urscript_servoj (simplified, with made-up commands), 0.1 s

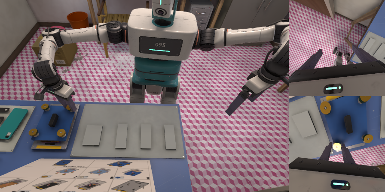R joints 81 77 -71 104 91 -100 46, 410 -420 71, 0 0 -100, -31 -95 0, 40. L joints 147 62 -126 102 -63 101 -110, 399 354 217, 0 0 -100, 58 -81 0, 128. Torso joints 391. Base. Camera 797 -23 743, -60 -4 -80, -10 99 3
right: servoj([1.4142, 1.3398, -1.2359, 1.8223, 1.5855, -1.7538, 0.7978])
right: rq_move(176)
left: servoj([2.5611, 1.0751, -2.1957, 1.7788, -1.0964, 1.7617, -1.9173])
left: rq_move(0)
set_torso([0.391])
set_base([0.000, 0.000, 0.0000])

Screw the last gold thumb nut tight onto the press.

right: servoj([1.3976, 1.3365, -1.2162, 1.8202, 1.5825, -1.7604, 0.3353])
